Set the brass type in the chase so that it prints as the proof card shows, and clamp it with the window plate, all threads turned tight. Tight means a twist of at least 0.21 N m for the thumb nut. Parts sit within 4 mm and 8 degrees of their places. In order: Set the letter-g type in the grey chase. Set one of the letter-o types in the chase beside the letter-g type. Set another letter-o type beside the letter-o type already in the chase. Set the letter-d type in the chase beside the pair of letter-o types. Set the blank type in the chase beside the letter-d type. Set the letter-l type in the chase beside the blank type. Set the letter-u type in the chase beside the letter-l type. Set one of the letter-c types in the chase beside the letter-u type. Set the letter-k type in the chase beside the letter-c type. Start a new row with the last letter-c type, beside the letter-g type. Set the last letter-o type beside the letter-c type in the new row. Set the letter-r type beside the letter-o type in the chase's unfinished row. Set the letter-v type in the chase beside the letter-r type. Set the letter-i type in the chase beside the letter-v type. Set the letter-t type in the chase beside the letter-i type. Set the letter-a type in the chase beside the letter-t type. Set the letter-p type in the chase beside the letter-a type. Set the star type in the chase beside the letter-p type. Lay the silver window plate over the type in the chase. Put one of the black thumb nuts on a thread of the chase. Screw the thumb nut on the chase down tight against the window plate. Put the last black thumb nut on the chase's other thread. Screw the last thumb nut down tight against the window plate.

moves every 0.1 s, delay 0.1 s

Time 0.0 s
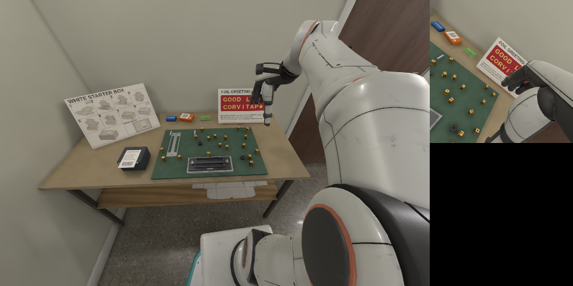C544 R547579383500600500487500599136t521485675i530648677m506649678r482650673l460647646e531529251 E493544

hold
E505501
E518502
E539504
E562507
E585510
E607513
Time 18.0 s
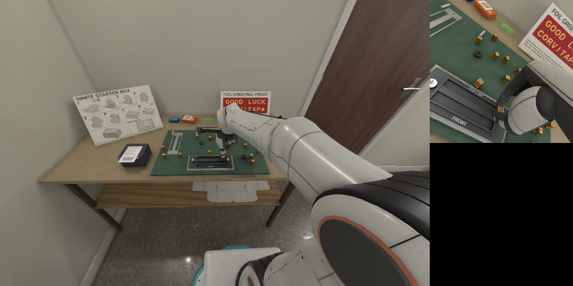C540 R508626382500599490501510599000t517554675i524583677m509564589r486561580l469559572e537530257 E497540

R505502506501515504500
R504503504501512503500
R502503501
R501502500
R501502500
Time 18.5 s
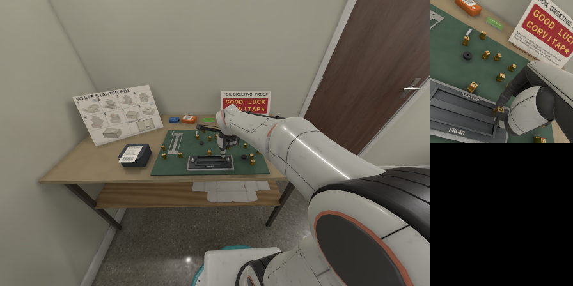C540 R509627384495600492516509598000t517554675i524583677m509564589r486561580l469559572e537530259 E497540

R501502501
R501502502
hold
R501503500501500499500
R501505498504500498500
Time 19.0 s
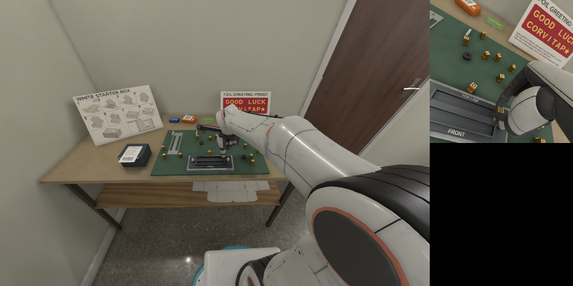C540 R509627384495600492516509598000t517553676i524582677m509564589r486561580l469559572e537530259 E497540

R501506496507499496500
R501506495508499495500
R502506495507500495500
R503506497504500498500
R503504498502500502500
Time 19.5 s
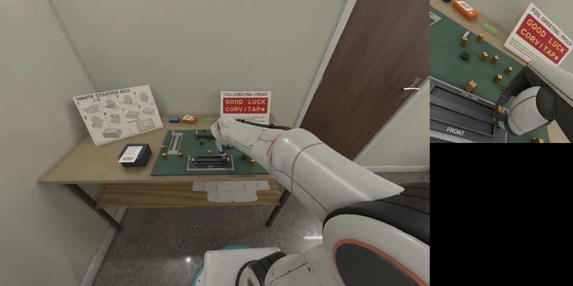C540 R510628383502600504516495599000t517553676i524581676m509564589r486561580l469559572e539530254 E497540

hold
hold
hold
R500500499
R500497499t502512497
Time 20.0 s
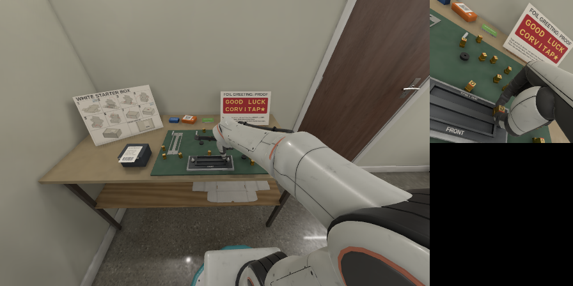C540 R510629383500600505516495599000t517554675i524581676m509564589r486561580l469559572e539531253 E497540

R500494500499499500500
R500492500498499501500
R498493501495500502500
R496495502493501503500
R495497503492500503500
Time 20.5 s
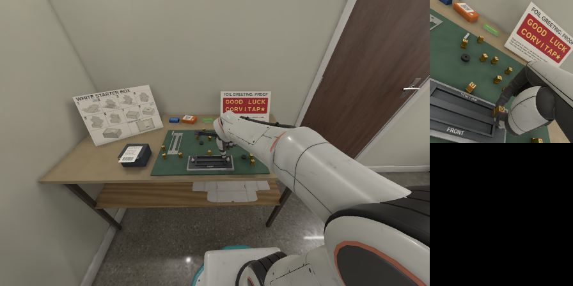C540 R509626383498600500516501599000t516553676i524582677m509564589r486561580l469559572e538530254 E497540

R496497502493500502500
R498498501496500501500
R500499500499500501500
hold
hold
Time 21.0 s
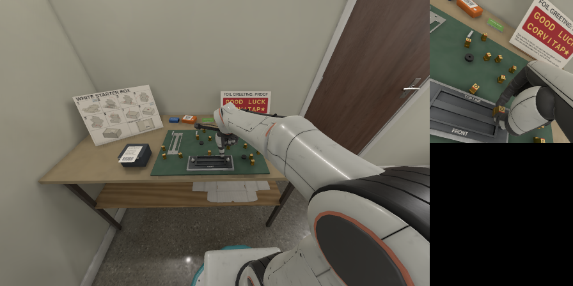C540 R507625384495600491516509598000t515553676i524582677m509564589r486561580l469559572e537530259 E497540

R503503499499504497500
R506507499499508494500
R505507500499506496500
R502504500
R501502500
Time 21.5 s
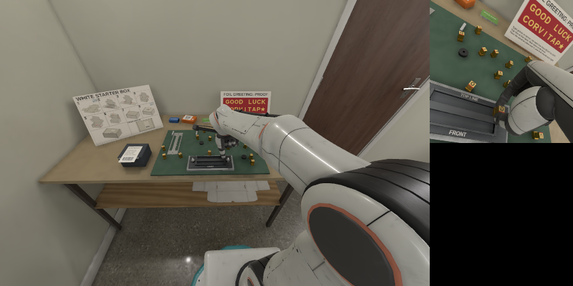C540 R509628383500599490524510597000t515553676i524582677m509564589r486561580l469559572e536530261 E497540

R501502500
R501501501
R500501502
R500502501501500499500
R501502500502500499500
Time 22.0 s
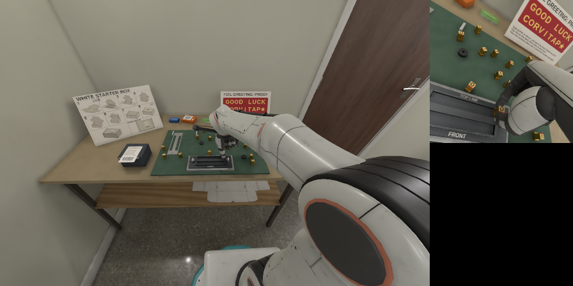C540 R509629384500600491524509597000t515553676i524581676m509564589r486561580l469559572e536530262 E497540

R501503498505500498500
R501505496507500496500
R502505496508500495500
R502505496507499496500
R503506497504499499500
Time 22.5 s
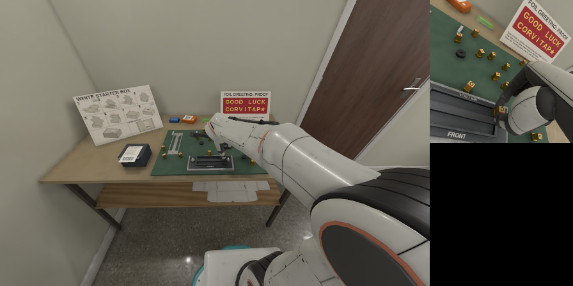C540 R510629383507600502524496597000t515553676i524581676m509564589r486561580l469559572e538530257 E497540

R503505498501500502500
R503505499
hold
hold
R502503499
R502500499
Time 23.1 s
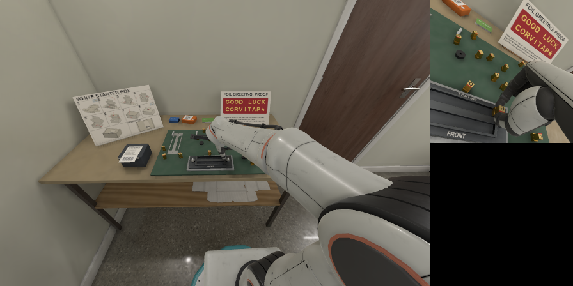C540 R510629383505600504524495597000t515553676i524582676m509564589r486561580l469559572e538530256 E497540

R502496499
R500493499
R498492501497500501500
R496495502493500502500
R495498503491500503500
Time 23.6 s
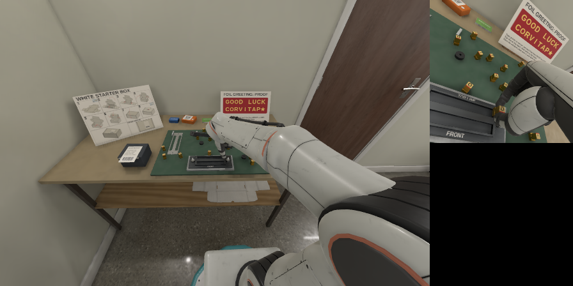C540 R509627383503600498524501597000t515553676i524582676m509564589r486561580l469559572e537530257 E497540

R496499502492500503500
R498499501495500502500
R499499500t505513496i501490497
hold
hold
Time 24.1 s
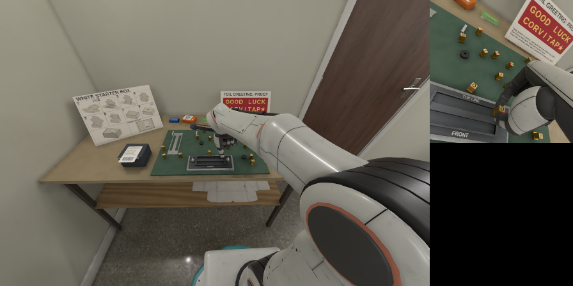C540 R508627383501600490524509597000t516553676i524582677m509564589r486561580l469559572e536530261 E497540

R504502499501500499500
R506505499501500498500
R505505499
R503504500
hold
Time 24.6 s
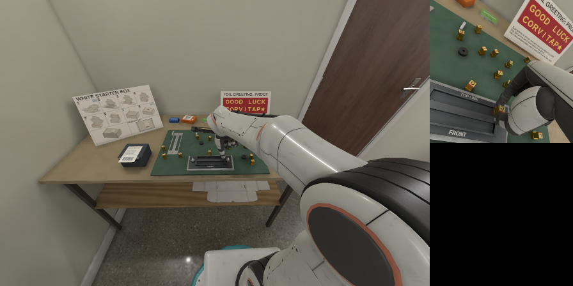C540 R509629383502600491524508597000t516553676i524582677m509564589r486561580l469559572e536530261 E497540

R501502500
R501502501
R501502502
hold
R501503500501500499500
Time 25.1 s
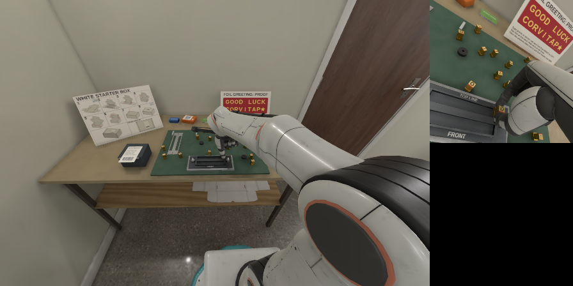C540 R509629384503600491524508597000t516552676i524581677m509564589r486561580l469559572e536530262 E497540

R501504498505500497500
R501505496508500496500
R501506496508500495500
R502506496506500496500
R503506497503500499500
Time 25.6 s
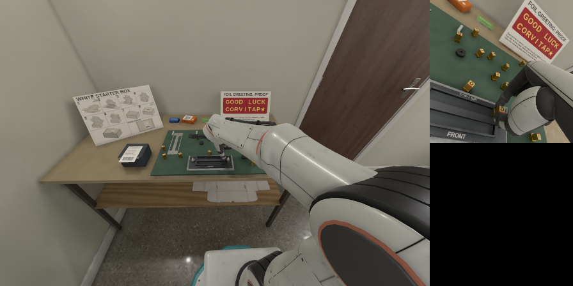C540 R510629384509600502524496597000t516552676i524581676m509564589r486561580l469559572e537530258 E497540

R504507498501500502500
hold
hold
hold
R503504499
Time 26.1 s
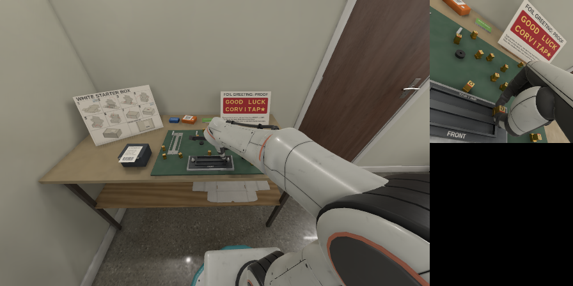C540 R510629383507600504524494597000t516553676i524581677m509564589r486561580l469559572e538530256 E497540

R503501499
R503497499
R502494499
R499493501497500501500
R496495502493500502500
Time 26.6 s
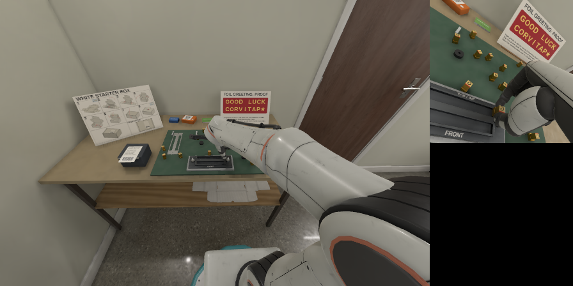C540 R510627383507600502524496597000t516552676i524582677m509564589r486561580l469559572e538530256 E497540

R495498502491500503500
R494499502492500503500
R497499501495500502500
hold
hold
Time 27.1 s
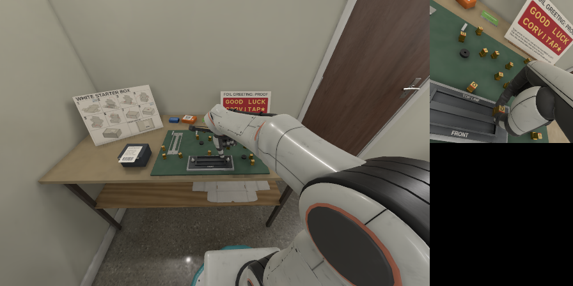C540 R508627383503600491524508597000t516553676i524582677m509564589r486561580l469559572e536530261 E497540

hold
hold
hold
R501500500
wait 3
R504501500500498500500
R507503500501496501500
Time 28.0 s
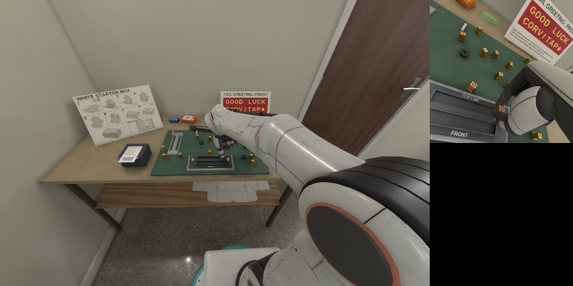C540 R508628384504600491523508597000t516553676i524582677m509564589r486561580l469559572e536530261 E497540

R506503499
R503503499
R501502500500500500500
R501502500
R501502501
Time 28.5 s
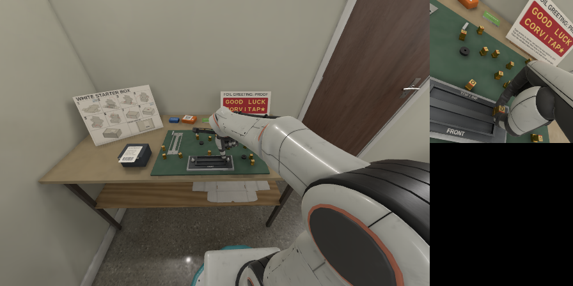C540 R510629384503600492520508598000t516552676i524581677m509564589r486561580l469559572e536530261 E497540

R501502502
Rt503514496
R500503500501500500500
R500505498505500498500
R501506496508500496500
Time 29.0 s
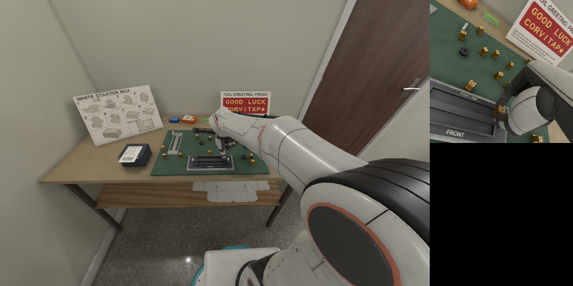C540 R510629384503600493521506598000t515552676i524581676m509564589r486561580l469559572e536530261 E497540

R502506496508500495500
R503506497506499495500
R503507498503499498500
R503507499501500502500
R503507499
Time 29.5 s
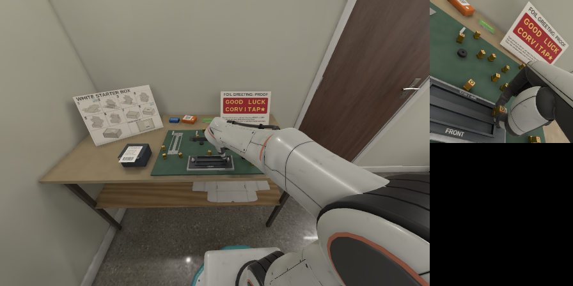C540 R510629384508600505520494598000t515552676i524581676m509564589r486561580l469559572e538530256 E497540

hold
hold
R503505499
R503502499
R502498499
R501494499
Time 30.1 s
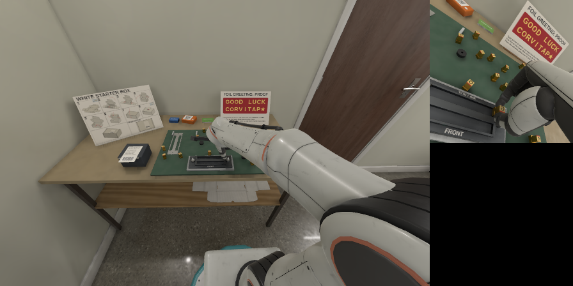C540 R511629383507600504520494598000t515553676i524582677m509564589r486561580l469559572e538530255 E497540

R499493501497500501500
R496495502494500503500
R495498502492500503500
R495499502491500503500
R497499501
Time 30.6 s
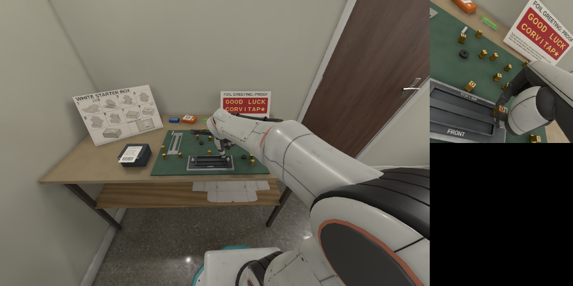C540 R508627383504600493520506598000t515553676i524582677m509564589r486561580l469559572e536530260 E497540

R499500500498500501500
hold
hold
R503501499500502500500
R506503499500503500500
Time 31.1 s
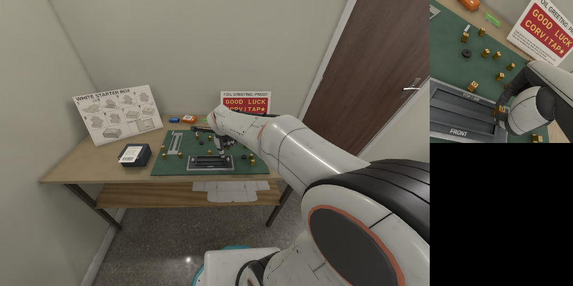C540 R508627383503600491521508597000t515553676i524582677m509564589r486561580l469559572e536530261 E497540

R505504499
R503503500500501500500
R501502500
R501502500
R501502501
